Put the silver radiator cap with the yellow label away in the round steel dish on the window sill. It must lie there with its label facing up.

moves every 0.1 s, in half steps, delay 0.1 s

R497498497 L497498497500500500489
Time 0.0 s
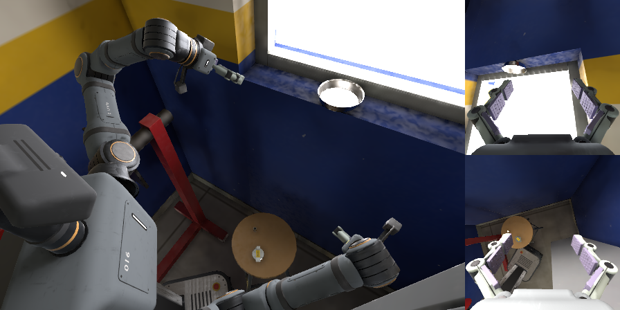C552 R565672301526590534564510424106e484665265 L487603407554571545437499577106e389597411

L505510493496502501500
L517528489490504503500
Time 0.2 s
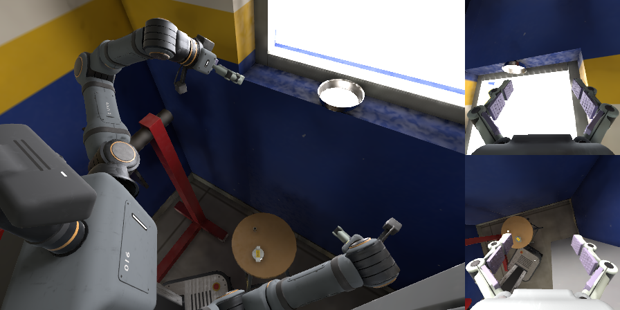C552 R565672301526590534564510424106e484665265 L487603407554571545437499577106e389597411

L535560482478506505500
L552588479468508508500
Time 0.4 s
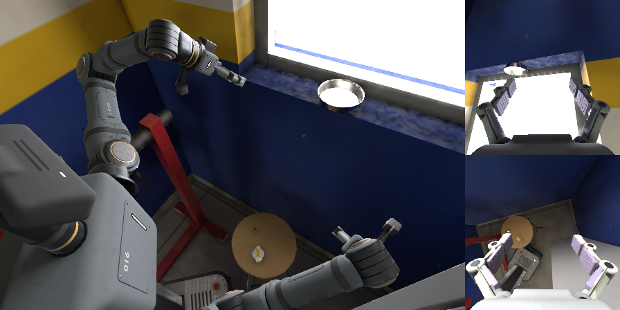C552 R565672301526590534564510424106e484665265 L489606406554573542438501578095e390598412

L561610471459510510500e585604539
L563620467455508511500e588618529
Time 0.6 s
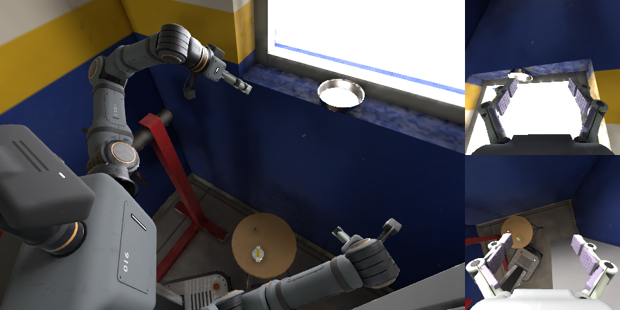C552 R565672301526590534564510424106e484665265 L492611404554576536439505579095e395603415

L558622461455504511500e580624520
L550622457455500511500e573622505
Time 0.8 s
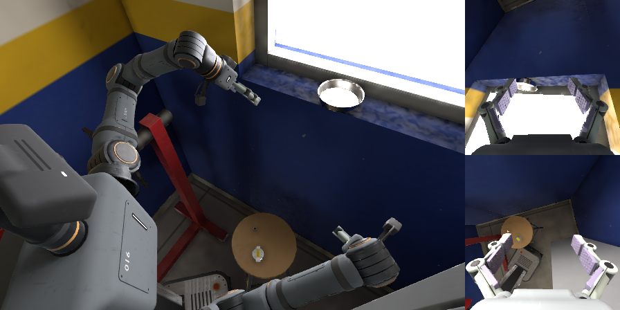C552 R565672301526590534564510424106e484665265 L499624402551583521441516579095e402612418

L543622455453498512500e565622494
L539624453453496512500
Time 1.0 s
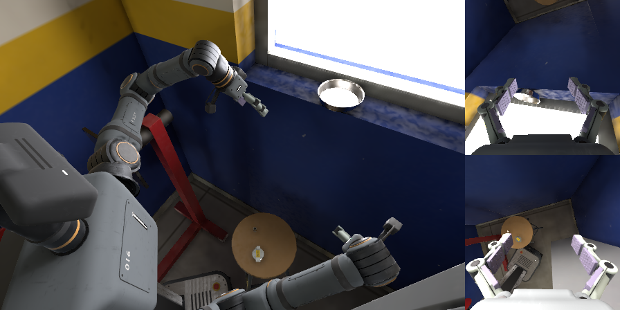C552 R565672301526590534564510424106e484665265 L504635398549587510440524576095e409622419

L535624454454492514500
L533624455454490514500
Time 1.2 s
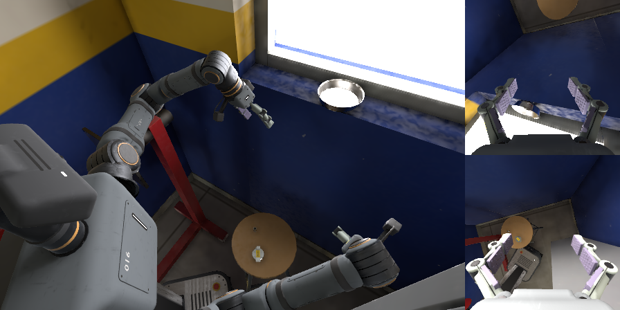C552 R565672301526590534564510424106e484665265 L508645395545589498438533572095e414632418

L529624456456486515500
L525624454459486515500
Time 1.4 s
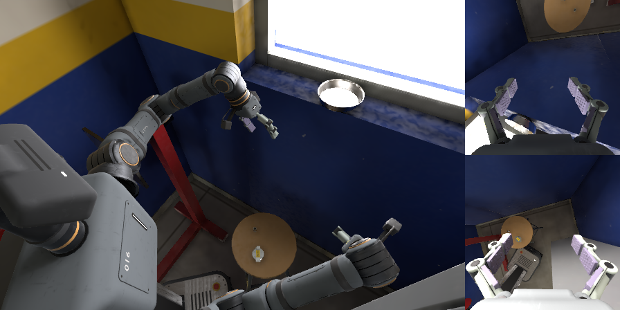C552 R565672301526590534564510424106e484665265 L511656391542590488435539565095e418642415

L519624454460482517500
L515626452460482517500
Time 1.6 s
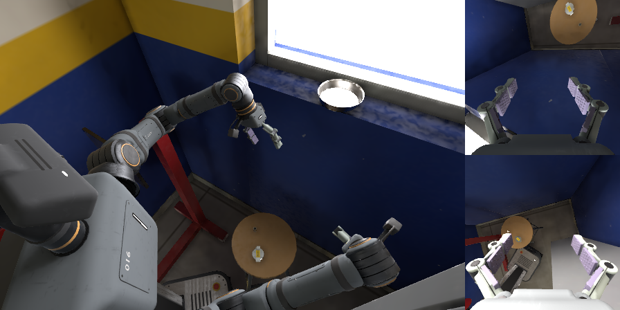C552 R565672301526590534564510424106e484665265 L513664389539590480431543559095e420651412

L511626453461478519500
L508628452463478517500
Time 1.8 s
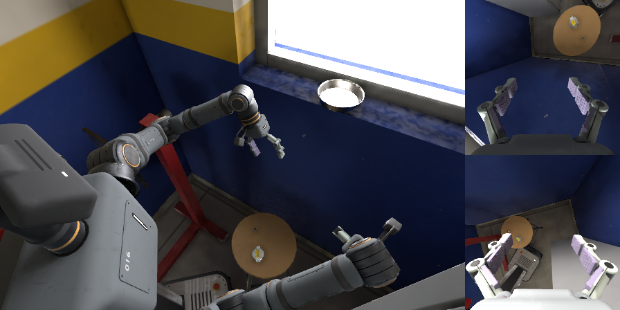C552 R565672301526590534564510424106e484665265 L515677384535589469425546547095e421659407

L504628451464476519500
L500628449465474520500
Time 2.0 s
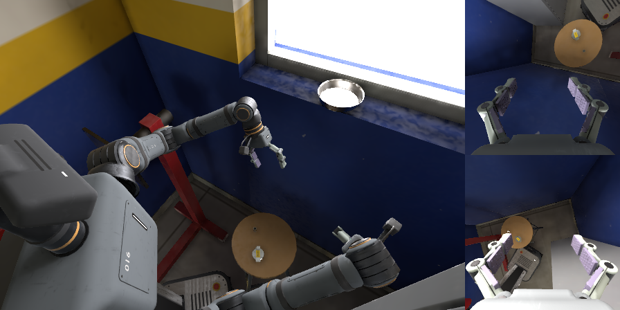C552 R565672301526590534564510424106e484665265 L516688380532587462420546537095e421666402

L495628450466472522500
L491628448469472522500
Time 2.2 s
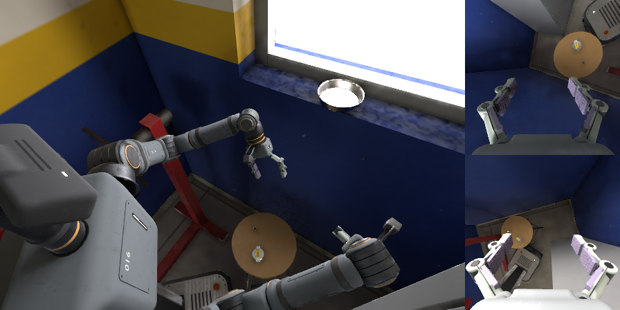C552 R565672301526590534564510424106e484665265 L516699376530584455414544526095e421673397

L487628449471472521500
L483628447472470523500
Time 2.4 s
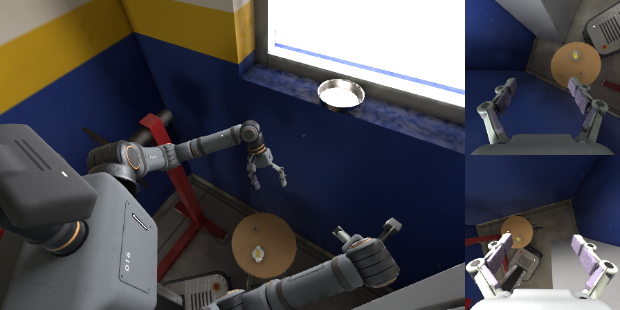C552 R565672301526590534564510424106e484665265 L516710372528582450410540515095e420678391

L480630449474468521500
L477628449476468522500
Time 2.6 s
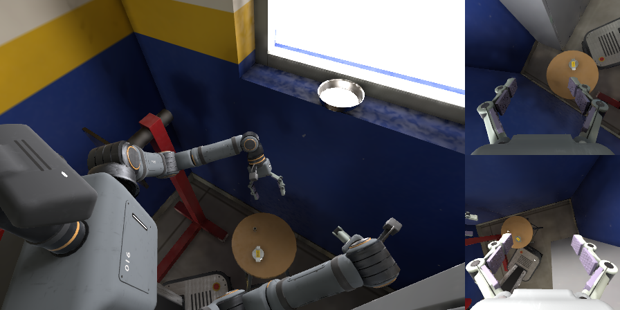C552 R565672301526590534564510424106e484665265 L514721368527579445406535504095e419682385

L471628449478468520500
L465626451479466522500
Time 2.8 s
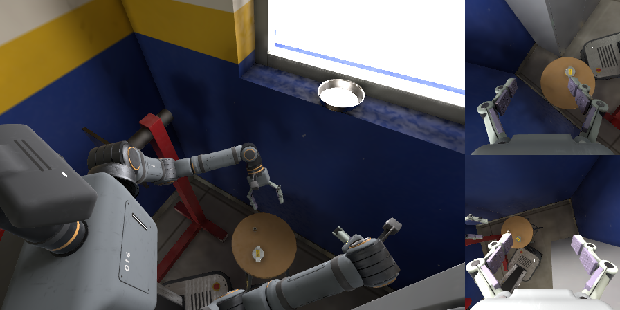C552 R565672301526590534564510424106e484665265 L513732363528577442405529493095e417685380

L461626455481464521500
L456626458484462521500
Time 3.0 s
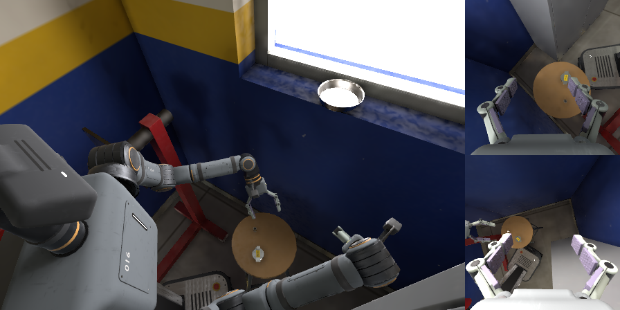C552 R565672301526590534564510424106e484665265 L510743359529575440404522482095e416688375

L450626460485460520500
L446624464488458520500
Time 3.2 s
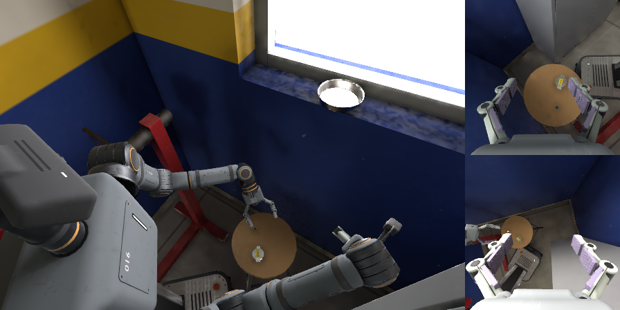C552 R565672301526590534564510424106e484665265 L507754356531573439406515470095e414690371

L444614468491458518500
L444602476494462515500
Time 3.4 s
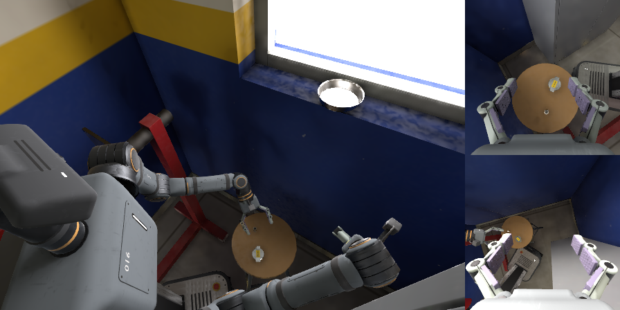C552 R565672301526590534564510424106e484665265 L502765353534573440409508459095e411691367

L451582483497468513500
L461562490498476510500
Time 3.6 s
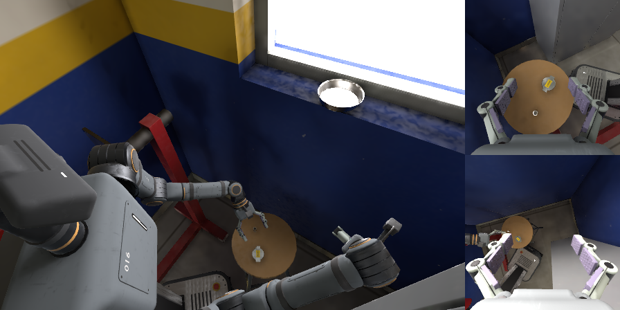C552 R565672301526590534564510424106e484665265 L499771351536573442413504451095e408692364

L472538494501484507500
hold
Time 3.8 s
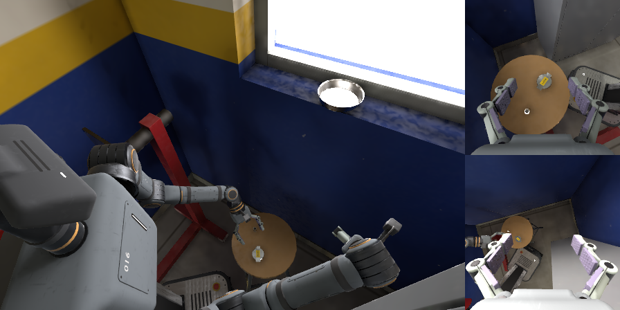C552 R565672301526590534564510424106e484665265 L494779350539574445418501443095e407693362

L493506498501496502500
hold
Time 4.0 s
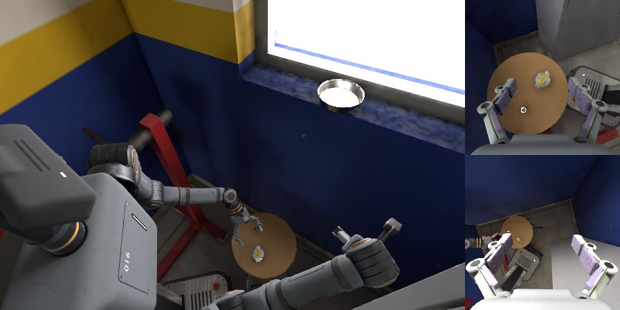C552 R565672301526590534564510424106e484665265 L493780350539574446419500441095e406693361

hold
hold
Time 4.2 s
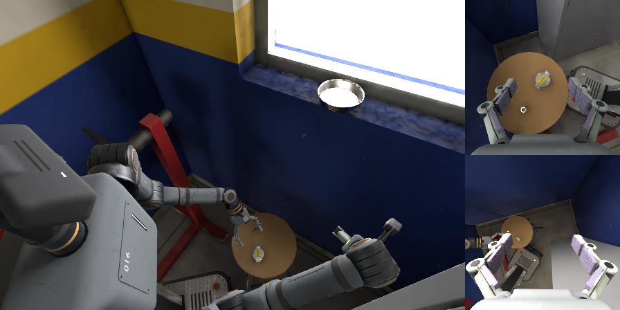C552 R565672301526590534564510424106e484665265 L493780350540574446419500441095e406693361

hold
hold
L499496498
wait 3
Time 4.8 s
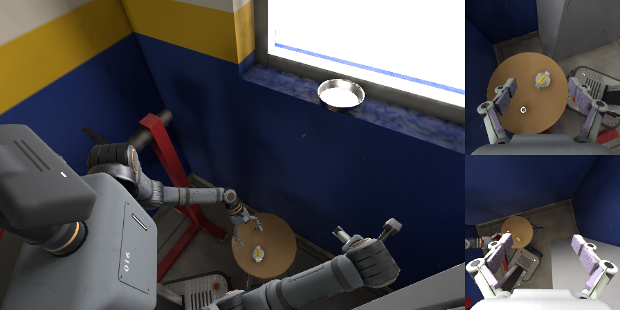C552 R565672301526590534564510424106e484665265 L493780350540574446419500441095e406693361

hold
R499508498e502508499 L499506498e503510500
R499522498e502524499 L499522498e503526500
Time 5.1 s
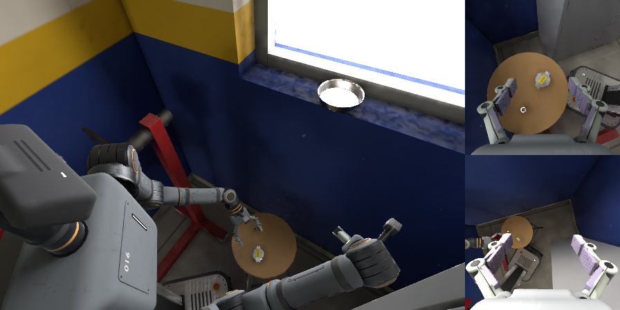C552 R565672301526590534564510424106e484665265 L493780350540574446419500441095e406693361

R497542497e502542499 L499542498e503542500
R497558497e499554498 L499558498e507552499
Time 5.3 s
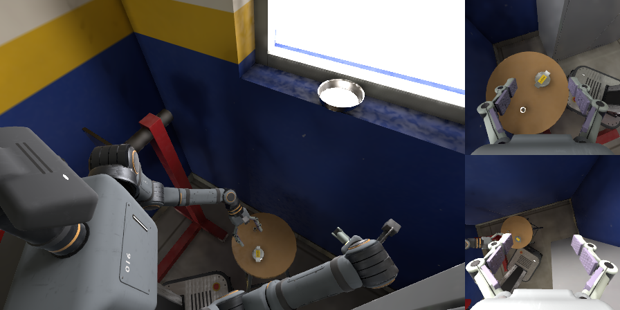C552 R565673301526590534564510424106e484667265 L493781350540574446419500441095e406694361

R497564497e497558497 L499562498e509556498
R499562498e499558498 L499560498e509556498
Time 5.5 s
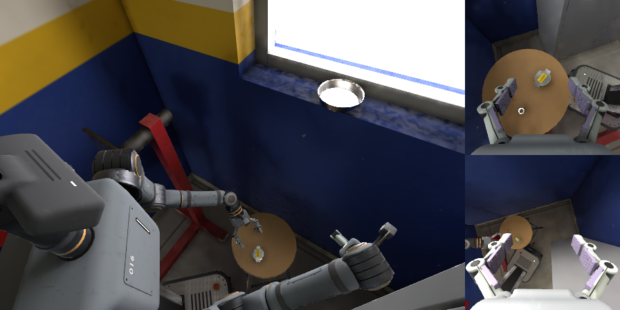C552 R565679301526590534564510424106e483671265 L493788350540574446419500441095e406698361

R497554497e502554499 L499554498e504556499
R496554498e502554499 L499554498e504556499
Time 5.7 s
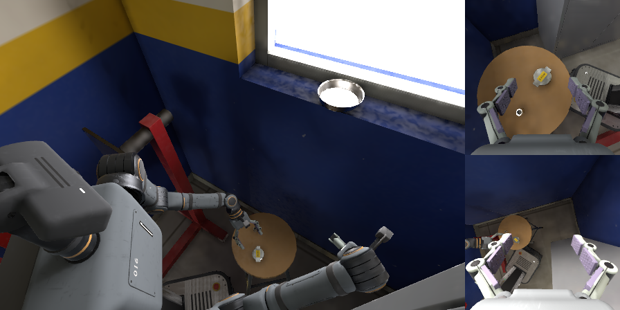C552 R565685301526590534564510424106e483676265 L493793350540574446419500441095e407703360

R496552498e502554499 L499552498e503556500
R497552500e502554499 L499552498e503556500
